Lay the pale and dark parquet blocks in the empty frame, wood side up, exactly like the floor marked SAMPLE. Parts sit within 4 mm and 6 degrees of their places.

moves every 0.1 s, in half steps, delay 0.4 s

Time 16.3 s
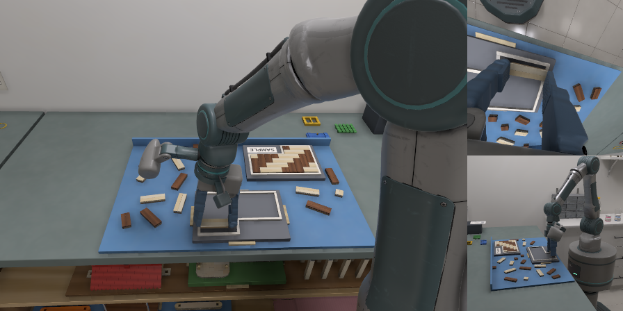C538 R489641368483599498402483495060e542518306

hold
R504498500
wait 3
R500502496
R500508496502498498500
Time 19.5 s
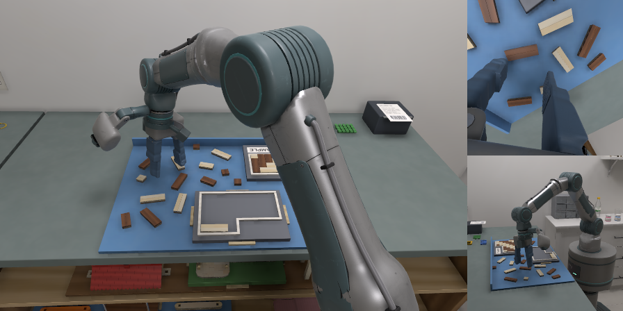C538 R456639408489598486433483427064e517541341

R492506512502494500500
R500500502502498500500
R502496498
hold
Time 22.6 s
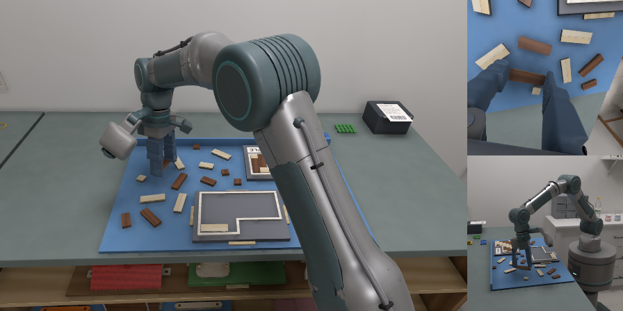C538 R460640404495599484471483406059e516542341

R573500425500478498500
R563502437498482498500
R545506455498486498500
R528506472498492500500
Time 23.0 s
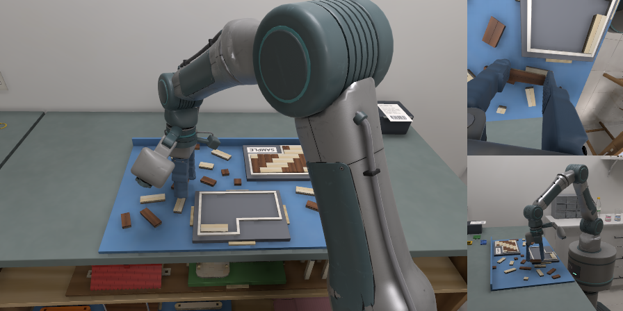C538 R481640383498598483492482402059e530526324

R512502486498496500500
hold
hold
hold
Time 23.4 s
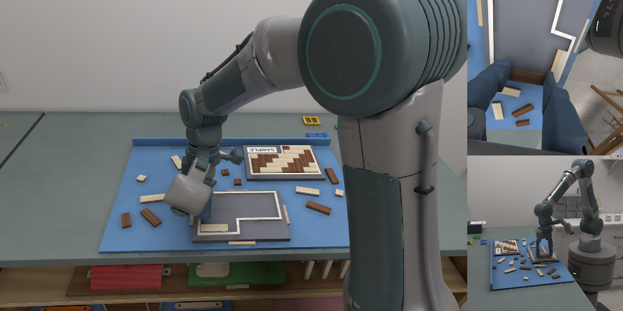C538 R492641371501598483504483402059e535522317

R502500498
R502504500502500498500
R502508500
R502510498
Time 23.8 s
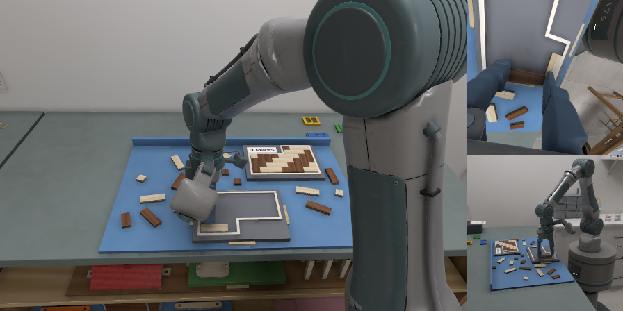C538 R493641370501598482505482402059e535522317

R500506496
R498502494500500502504
hold
R500498496500500500500
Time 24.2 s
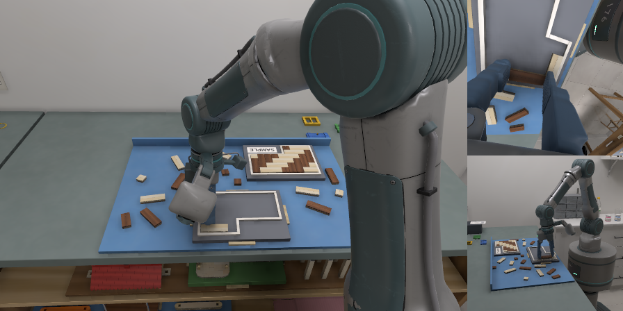C538 R493643370502598482505482402059e535523317

hold
hold
hold
R502486500
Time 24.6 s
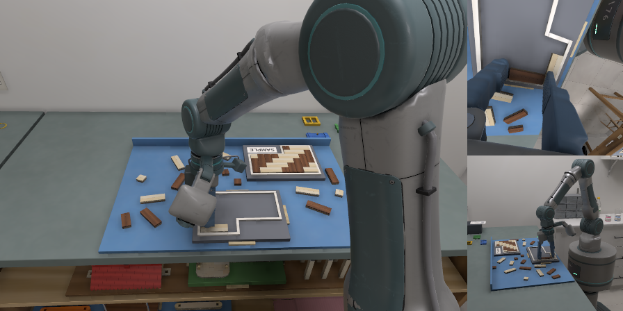C538 R493644369501598482505482402064e535523317

R502474504500498500461
R498474524498486500500
R493482548496470500500
R489492578494452498500
R486496598494440498500
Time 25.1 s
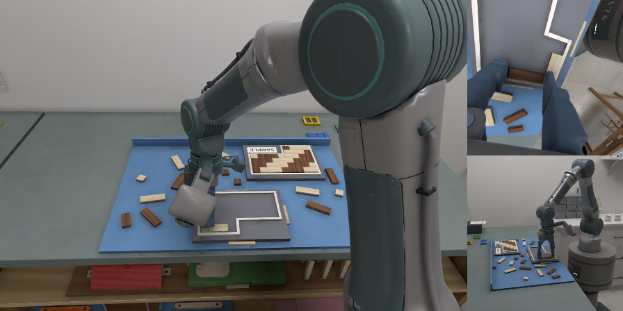C538 R493642369502598482505482402064e535522316

R484500608494436496500
R484498608494436496500
R484498606496434496500
R486498606496434496500
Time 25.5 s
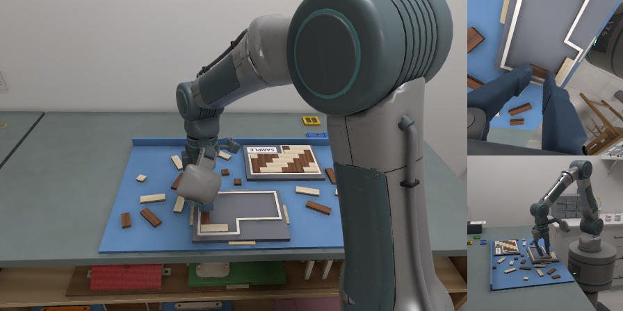C538 R491639379506598480526480406025e532526324

R484498608498434494500
R484498610498436494500
R484498608500436494500
R486500606500436494500
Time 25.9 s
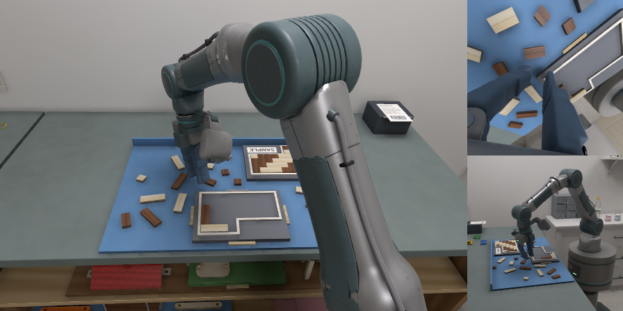C538 R487639406519596481570473434025e520542344

R486506594502442494500
R489514578502452494500
R491518556502466496500
R495518536504478498500
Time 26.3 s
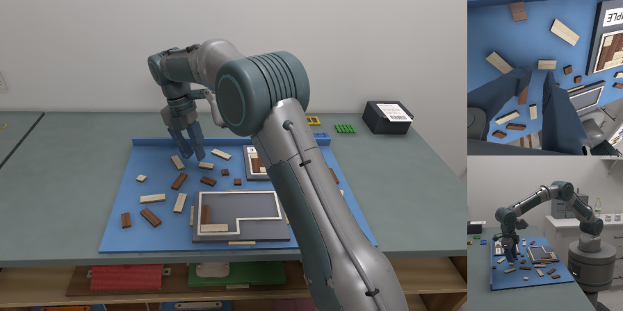C538 R483639429530595490591468475025e512559357

R500510516504488500500
R502500502502496500500
hold
hold
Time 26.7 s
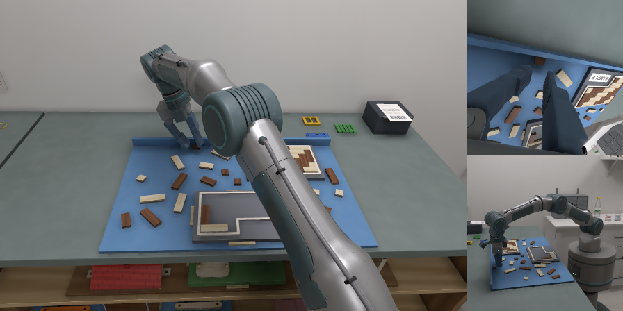C538 R481642443535594499594465503025e508571363

R504506500
R508514504
R510516504
R506514500
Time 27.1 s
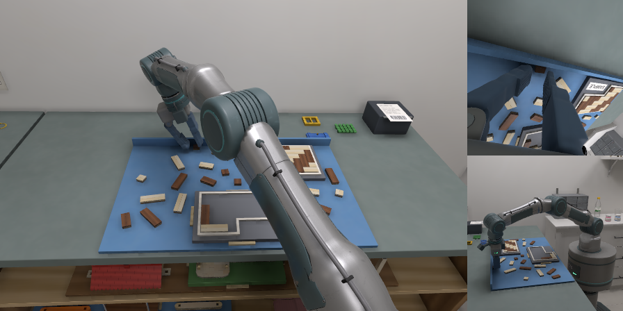C538 R481644446535593502593464507025e508572364

R504508498
R502504498502502500496
R504502498
R504504498500500500500
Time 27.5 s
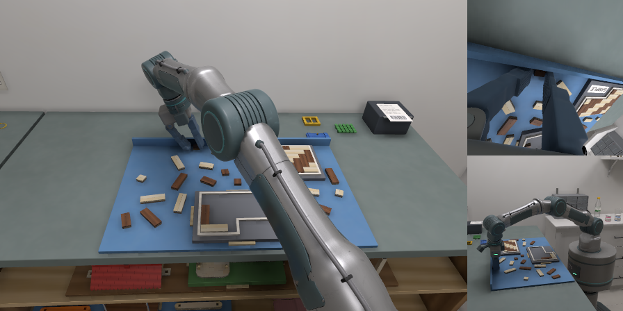C538 R482647447536593502593464507025e508573364

hold
R502500498
R502500498500500500496
hold
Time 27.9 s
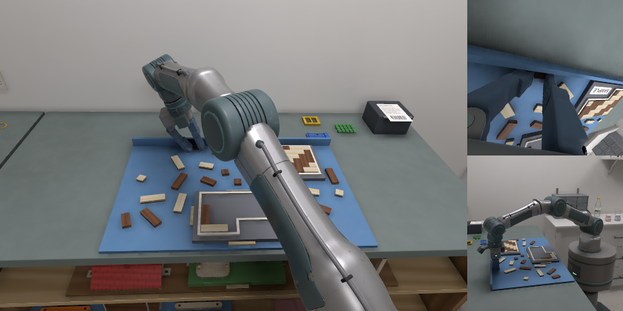C538 R482649447536593502593464506021e508573364

hold
hold
R504488498
R504474494500502500500
